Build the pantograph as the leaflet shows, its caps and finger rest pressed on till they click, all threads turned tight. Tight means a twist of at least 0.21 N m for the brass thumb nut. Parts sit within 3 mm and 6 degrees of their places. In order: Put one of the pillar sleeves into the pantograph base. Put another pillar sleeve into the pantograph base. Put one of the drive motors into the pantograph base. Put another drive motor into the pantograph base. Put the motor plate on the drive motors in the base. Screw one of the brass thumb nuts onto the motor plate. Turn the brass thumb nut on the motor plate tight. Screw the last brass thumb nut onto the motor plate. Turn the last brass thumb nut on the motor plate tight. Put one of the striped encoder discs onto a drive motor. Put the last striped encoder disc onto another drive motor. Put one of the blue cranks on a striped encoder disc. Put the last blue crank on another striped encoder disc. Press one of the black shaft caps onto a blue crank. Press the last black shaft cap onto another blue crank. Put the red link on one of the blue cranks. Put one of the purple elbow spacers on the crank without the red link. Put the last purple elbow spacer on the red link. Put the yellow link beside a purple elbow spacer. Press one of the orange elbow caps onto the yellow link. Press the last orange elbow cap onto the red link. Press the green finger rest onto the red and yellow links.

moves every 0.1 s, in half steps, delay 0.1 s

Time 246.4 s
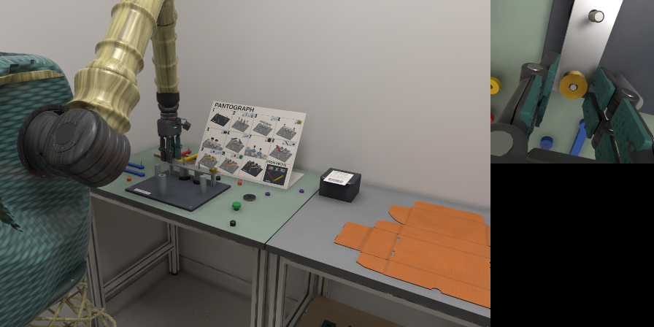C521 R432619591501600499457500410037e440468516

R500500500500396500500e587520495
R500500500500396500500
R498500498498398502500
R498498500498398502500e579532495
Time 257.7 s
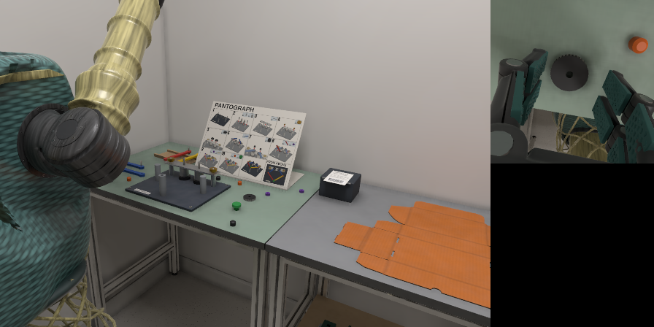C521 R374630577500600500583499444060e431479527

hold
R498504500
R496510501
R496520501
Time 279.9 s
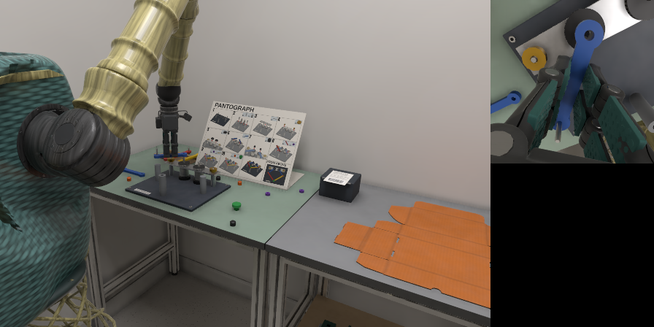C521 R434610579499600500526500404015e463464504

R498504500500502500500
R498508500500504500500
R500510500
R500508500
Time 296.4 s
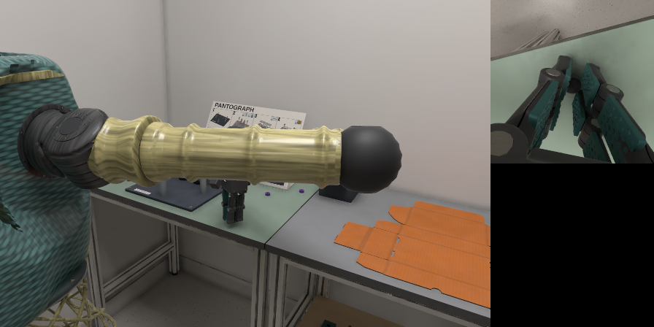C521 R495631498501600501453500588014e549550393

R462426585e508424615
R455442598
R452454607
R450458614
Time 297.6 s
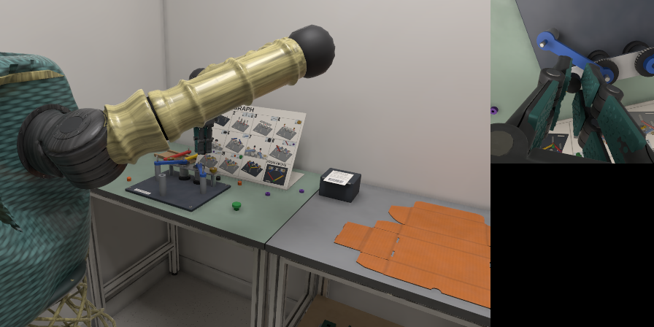C521 R467600561501600500452501588013e535512471

R486548536
R496546511
R502530500e505518505
hold
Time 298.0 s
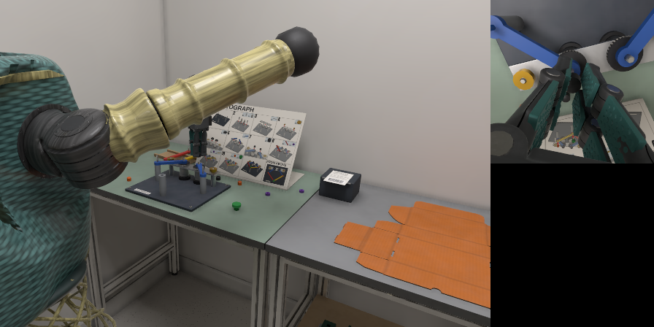C521 R461607574501600500452500588013e530514482

R500500500
hold
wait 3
R502500500
hold
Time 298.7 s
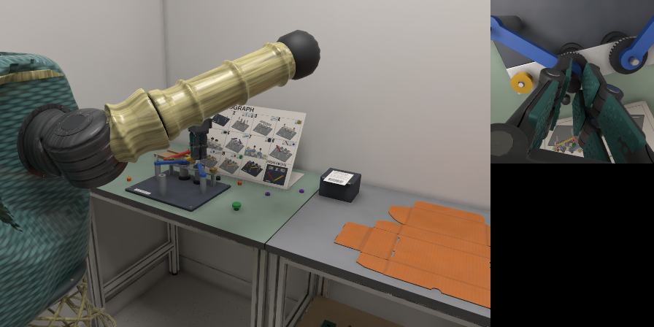C521 R462610574501600501452500588014e531515482

hold
hold
R498502498
R498506498
R498508500
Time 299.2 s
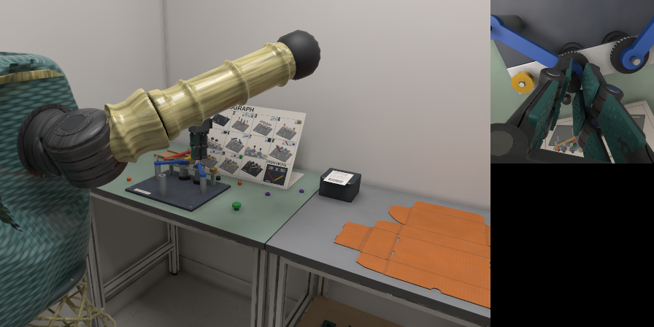C521 R462610573501600501453500588014e531515482

R500508500
R500508500
R500508500
R498508500
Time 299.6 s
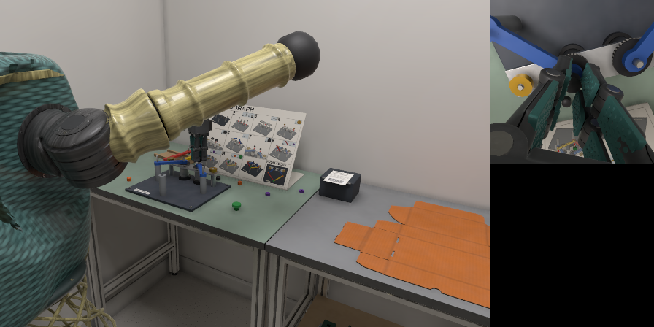C521 R462612573501600501453500588014e531516483

R498510500
R500510500
R500508500
R500500500
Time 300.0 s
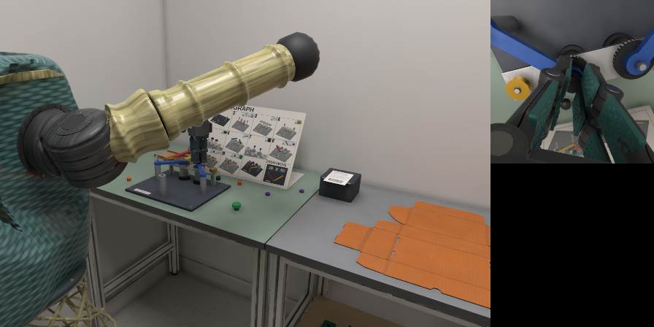C521 R462614573501600501452500588014e531517483

hold
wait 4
R500506498
R500510498
R500516500
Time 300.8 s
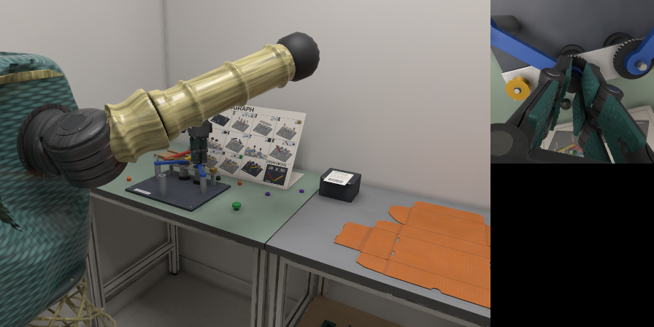C521 R462614573501600501452500588014e531516483

R500520500
R500520500
hold
R500514500
R500510498
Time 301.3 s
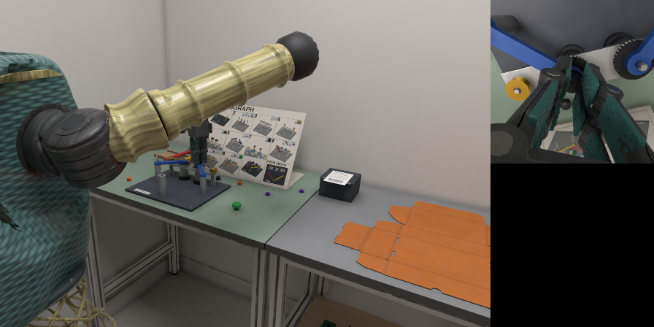C521 R462614573501600501452500588014e531516484

R500504498
R500500500
hold
hold
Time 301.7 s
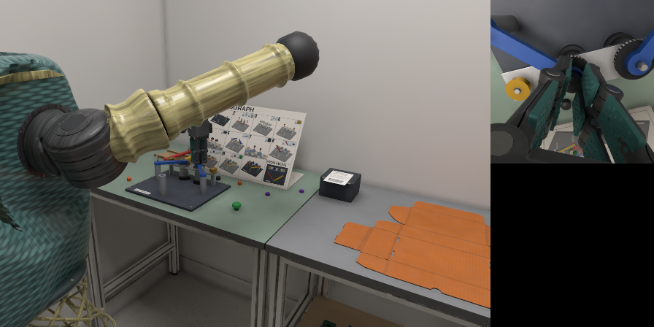C521 R462614573501600501452500588014e531516483

R498500500500500500516
hold
hold
hold
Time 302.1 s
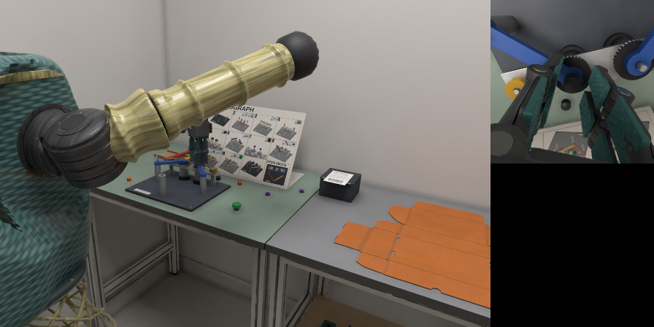C521 R462614573501600501452500588030e531516484

hold
hold
R500482500
R502462502500496500506e502490489
R512456509500482500500e505494487
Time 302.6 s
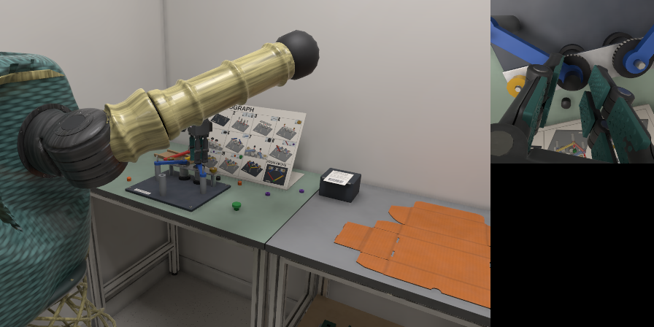C521 R462612574501600501452500588030e531515483

R528468522500466500500e506502490
R550506540500454500500e507522503
R565548551500448500500e509544514
R564580549500450500500e509558521
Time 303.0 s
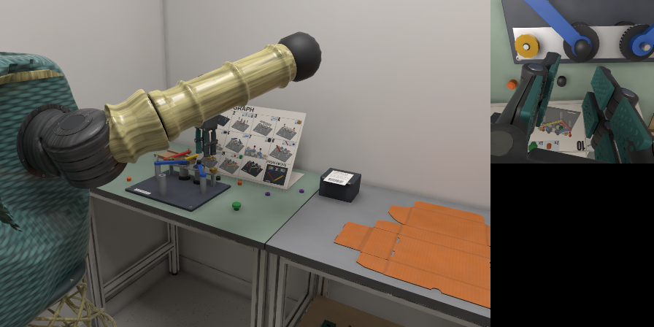C521 R468607578501600501434500575036e532516482

R552592538500460500500e505558523
R529578520500478498500e502546520
R508552508
R498526502502498500500
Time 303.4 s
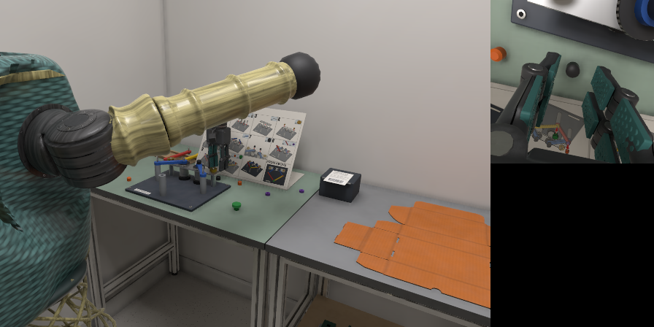C521 R479626586501600499415501553036e533528486

hold
R500502498
hold
hold
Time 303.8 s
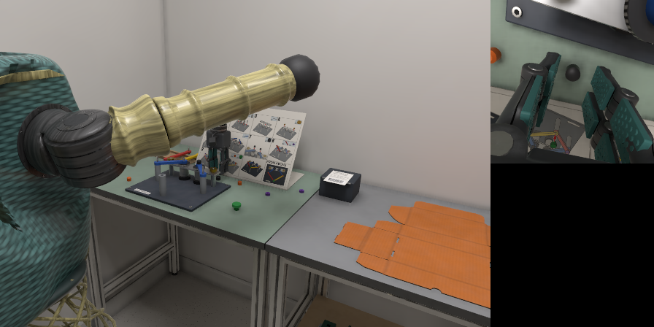C521 R479628586500600500415500552036e533530487

hold
R498498500
hold
hold
R498500500
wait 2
R500506500500502500500
R500514500
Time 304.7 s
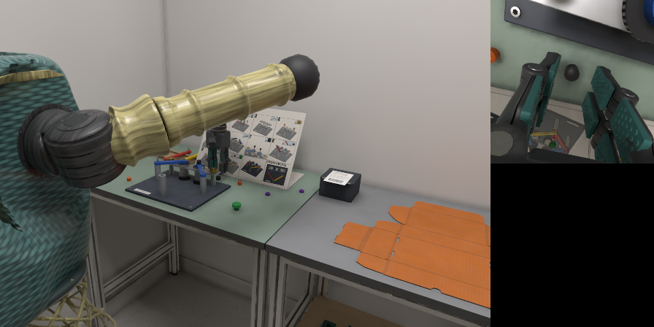C521 R479628587501600500415500552036e533529487

R500524500
R498530500
R498528500500502500500
R500518500
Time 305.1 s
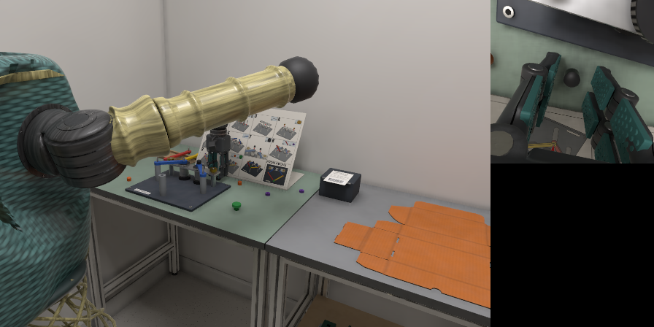C521 R479633587500600500415500553036e533531488

R500508500
hold
hold
R500500500500500500464
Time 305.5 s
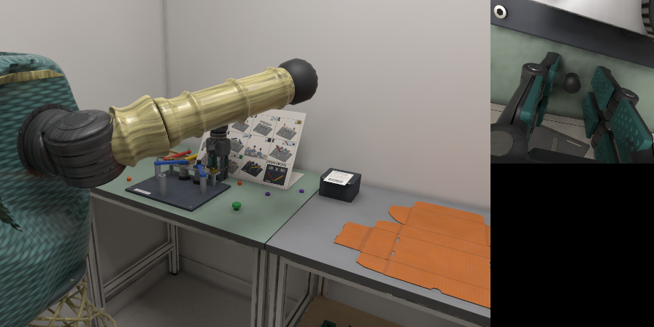C521 R479636587500600500416500554036e533532489

hold
hold
hold
hold
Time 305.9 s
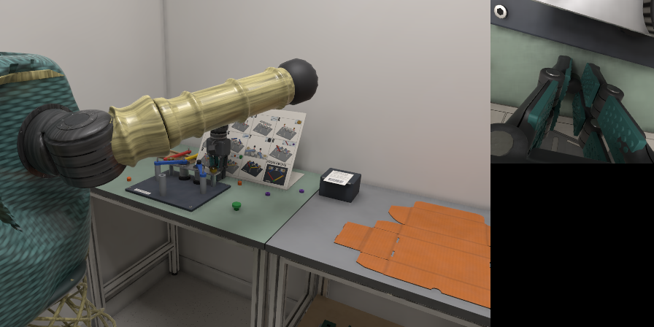C521 R479636587500600500416500554014e533532489

hold
R498484500e503500495
R496466499
R487438499
R475416497e494458491
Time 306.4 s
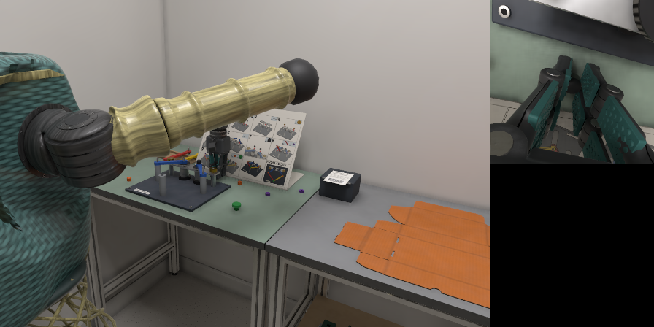C521 R479632587500600500416500554013e533531488

R454406494e489454496
R434410490e482452504
R420418489e474452514
R413428489e471456519
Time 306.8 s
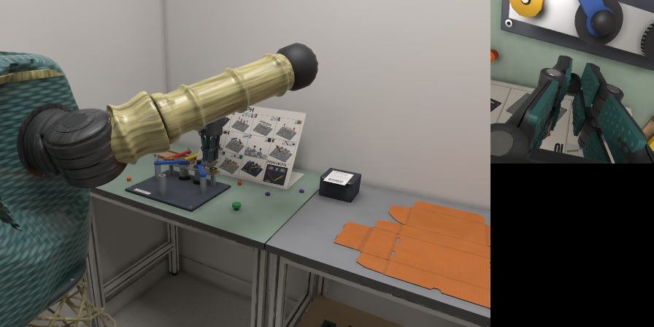C521 R469613585500600501416500554013e531521487

R413446489e471466525
R420470489e473476527
R441506493e479494527
R464536496e489510523
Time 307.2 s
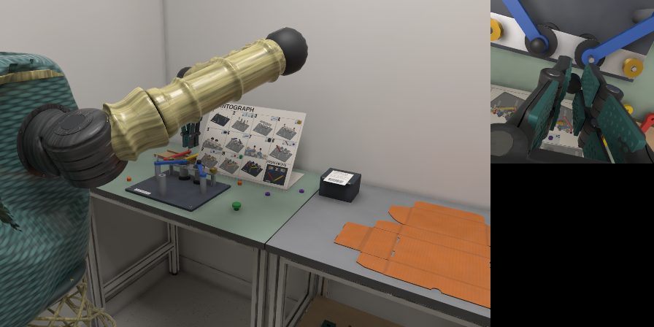C521 R451602583501600500416500554013e524513492

R485544497e497518515
R496536499e502516508
R500520498
R500506500
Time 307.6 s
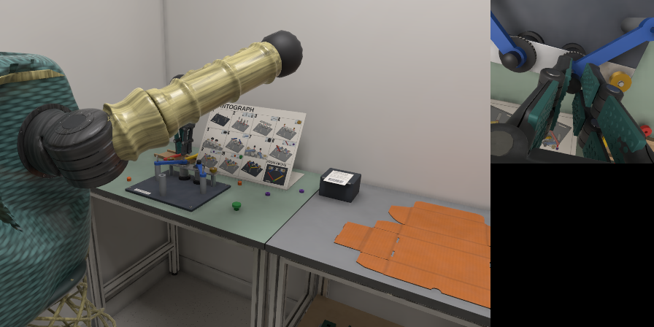C521 R447609582500600500416500554013e523516496

hold
hold
hold
R498504500
R498508500
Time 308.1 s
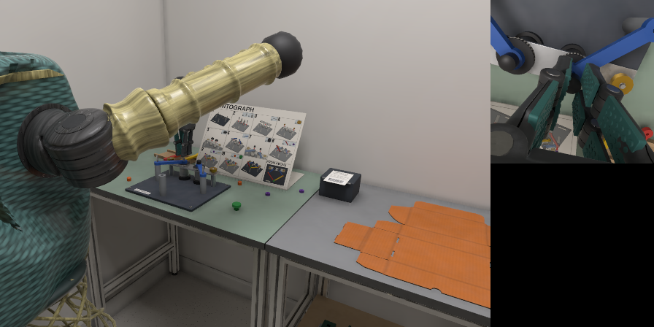C521 R446610582500600500416500554013e523516496

R500508500
R500508500
R500508500
R498508500
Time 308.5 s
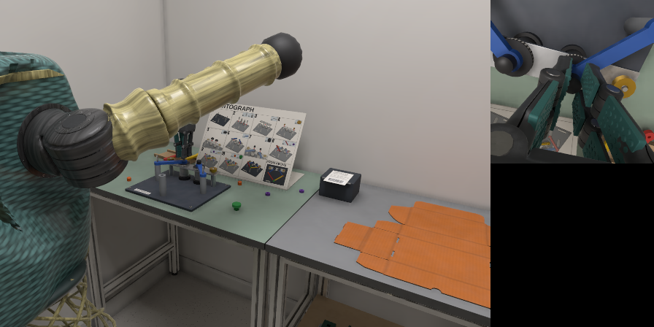C521 R447612582500600500416500554013e523517497

R498508500
R500510500
R500508500
R500508498
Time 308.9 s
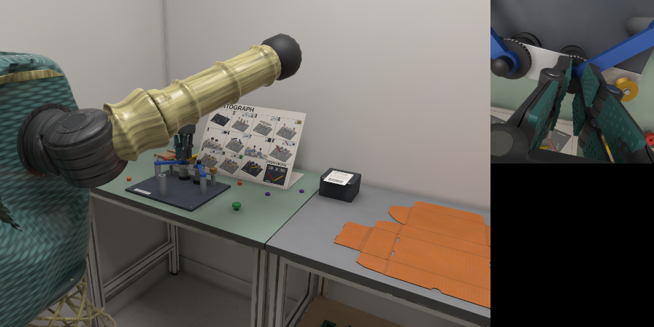C521 R447614583500600500416500554013e523518497

R500500500
hold
hold
hold
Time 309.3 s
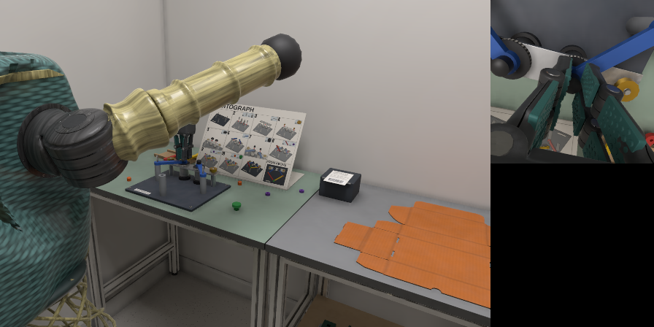C521 R447614583500600500416500554013e523518497

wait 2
R498506498
R498510498
R500516498
R500520500
R500520500
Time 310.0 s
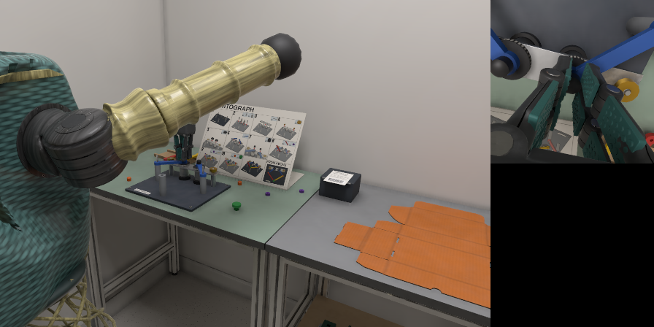C521 R446615582500600501416500554013e522518498

hold
R500514498
R500510498
R500504500
R500502500
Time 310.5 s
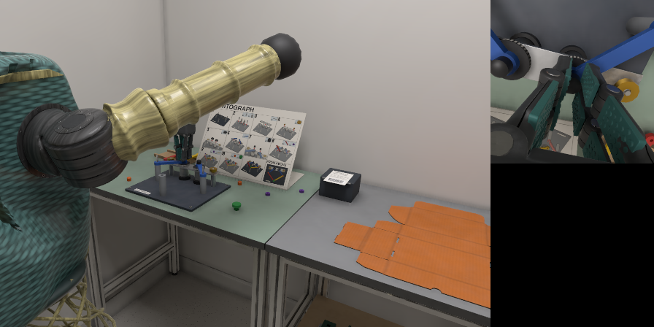C521 R446615582500600501416500554013e522517498

R500500498
hold
hold
R498500500
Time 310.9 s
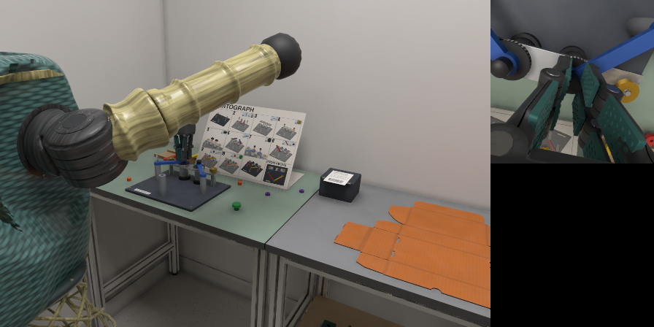C521 R446614582500600500416500554013e522517497

hold
R500500500500500500516
hold
hold
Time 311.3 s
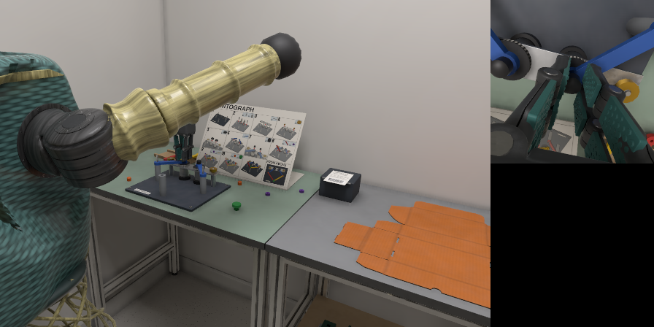C521 R446615582500600500416500554017e522517498

R498500500
hold
hold
hold
R500482500
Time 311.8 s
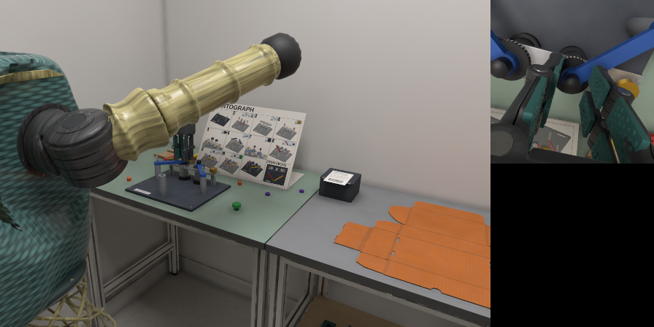C521 R446615582500600500416500554030e522517498

R499466504e499488494
R495460524e491490506
R491466551500502500505e476494528
R484482586e457502555
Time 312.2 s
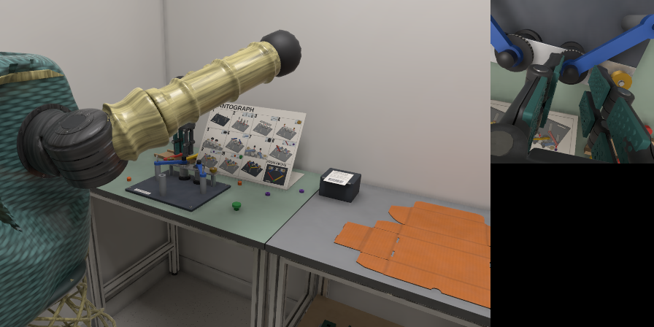C521 R446609584500600501416500554030e522515497

R482500611500502498500e445514572
R480512621500504498500e435526582
R480518621502504500500e432532581
R481520623e429536577
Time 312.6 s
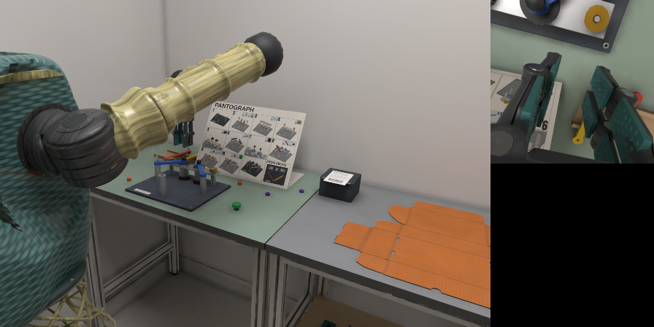C521 R443607606501600499417501556035e510518512

R480522621502504500500e425540574
R480524621e418546574
R482528619504504499500e414552573
R483536608e416556564
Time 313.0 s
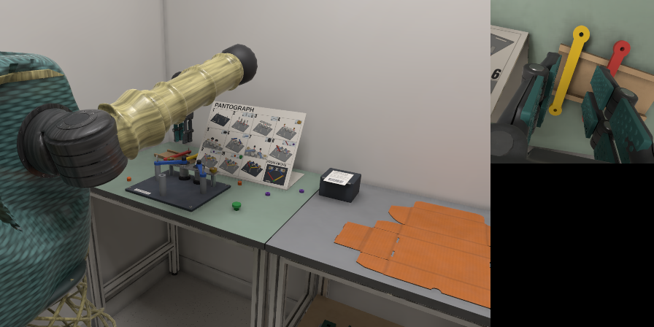C521 R439612633500600499418501557035e493527529

R485546589503502497500e420558555
R492546555
R497538521
R501518504
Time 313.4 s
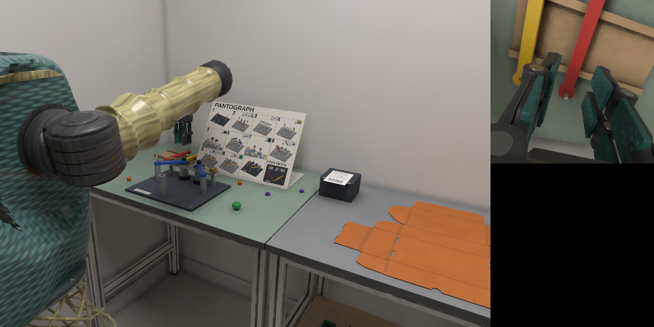C521 R436621651501600499419501559035e477539541

R502506500
hold
hold
hold
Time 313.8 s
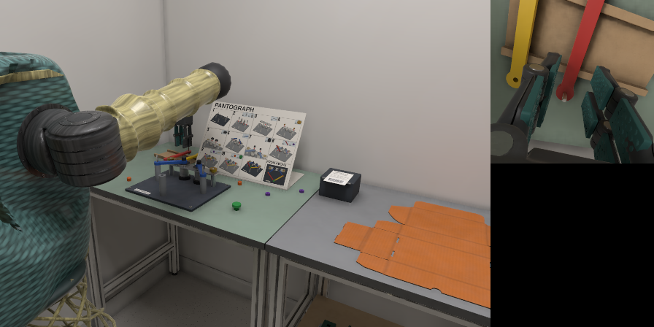C521 R436623652501600500419501559035e476540541

hold
hold
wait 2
R494502491
R488506482
